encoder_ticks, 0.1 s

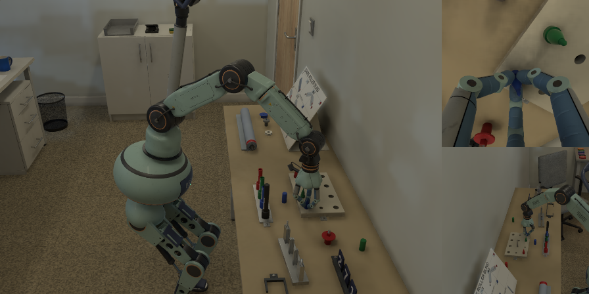R joints 14 40 80 3 50 -38, 550 -141 821, 1 0 -100, 92 39 1, 6, tips 0 -10 145, 9 5 146, -11 7 146. Torso joints 207. Base. Camera 588 -1475 1793, -23 84 -49, 97 26 -1
2205,2502,2955,2083,2616,1611,6,0,-10,145,9,5,146,-11,7,146,207,0,0,2048

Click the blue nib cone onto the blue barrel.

2206,2491,2955,2083,2627,1612,13,0,8,134,-15,-9,128,14,-8,127,207,0,0,2048
